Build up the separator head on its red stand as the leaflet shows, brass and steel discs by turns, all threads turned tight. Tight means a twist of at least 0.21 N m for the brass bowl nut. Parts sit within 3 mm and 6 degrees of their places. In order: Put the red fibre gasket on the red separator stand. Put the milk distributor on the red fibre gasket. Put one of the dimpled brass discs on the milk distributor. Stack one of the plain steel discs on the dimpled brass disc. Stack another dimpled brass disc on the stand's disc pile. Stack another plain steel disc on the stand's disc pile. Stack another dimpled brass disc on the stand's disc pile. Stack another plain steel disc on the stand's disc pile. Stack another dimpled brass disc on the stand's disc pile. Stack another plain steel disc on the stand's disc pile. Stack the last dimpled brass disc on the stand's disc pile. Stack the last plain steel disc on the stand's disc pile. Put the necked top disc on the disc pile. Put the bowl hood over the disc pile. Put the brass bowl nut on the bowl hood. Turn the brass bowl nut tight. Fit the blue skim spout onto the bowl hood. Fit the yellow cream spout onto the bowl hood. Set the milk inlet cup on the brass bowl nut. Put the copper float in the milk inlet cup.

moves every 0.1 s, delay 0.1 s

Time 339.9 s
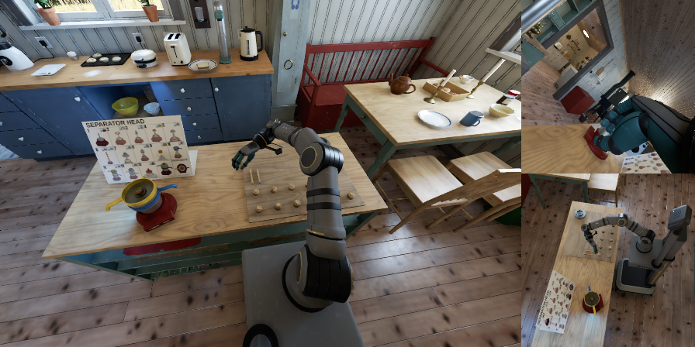C552 R487632364455580460437440451017t513525605i517554605m503554606e544583329 E492552

B500448500
B501455500
B500464499
B500473499
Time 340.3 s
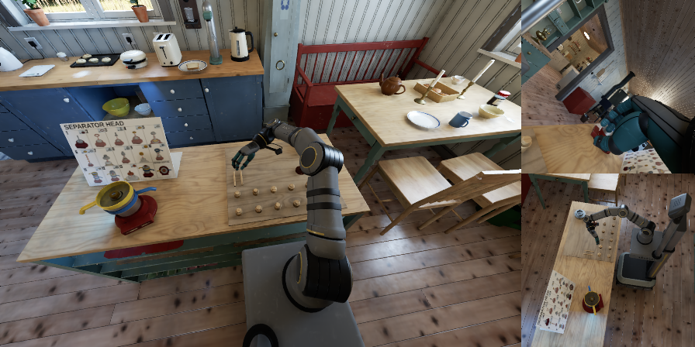C552 R481633364454580460437440451017t513525605i517554605m503554606e539585328 E492552

B500483500
hold
hold
hold
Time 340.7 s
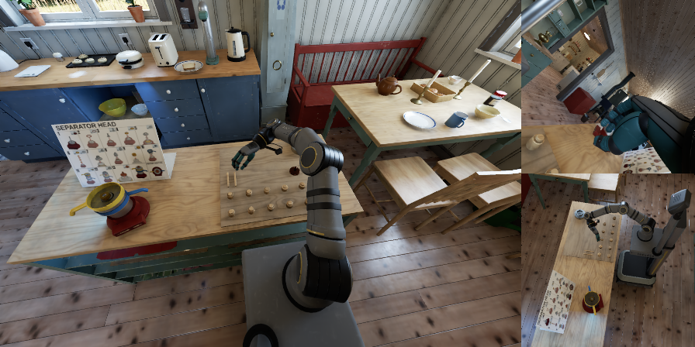C552 R479631365454580460437440451017t513525605i517554605m503554606e539583330 E492552

hold
hold
hold
Rt500497501i500505502m501497498
Rt500486502i499517502m501487488
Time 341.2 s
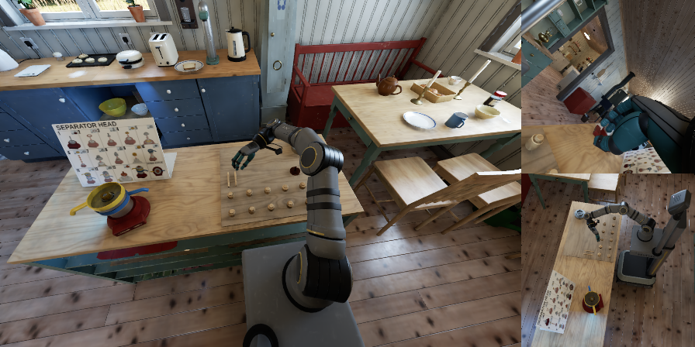C552 R477635361454580460437440451017t513525605i517554605m503554606e538586326 E492552

Rt500474501i497527500m501484473
Rt500471498i496528497m501488465
Rt500478496m501496472
hold
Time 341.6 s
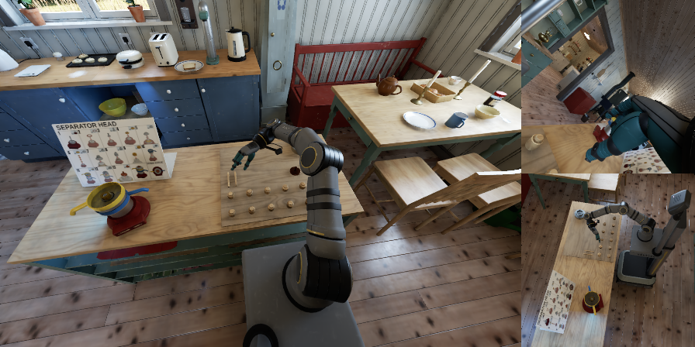C552 R477635361454580460437440451045t513501606i515581606m504537578e538586326 E492552

Rm501500494
hold
Rm500500499
hold
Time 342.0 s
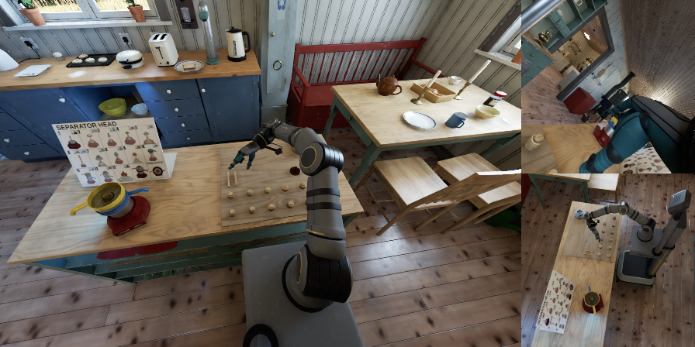C552 R477635361454580460437440451060t513489603i513588604m505537563e538586326 E492552

R499499502500501501500
R496498506501504502500
R492497514501510504500
R488494525502517507500e501499499
R485492537503524509500e501499499
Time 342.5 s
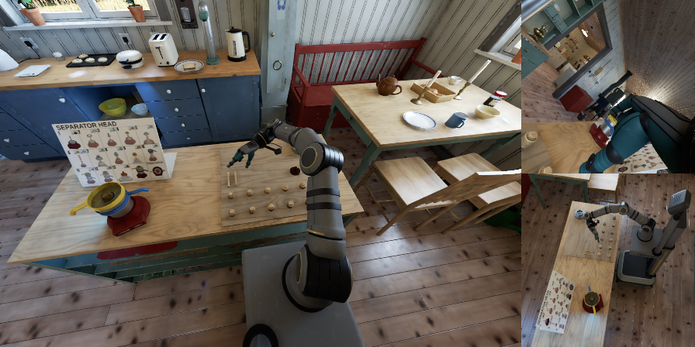C552 R475634364450579464435438455060t513489603i513588604m505537563e538586326 E492552

R484489550504531511500e500498499
R487486564504539512500e502498500
R495483578503546513500e503497499
R508481591502552513500e503497499
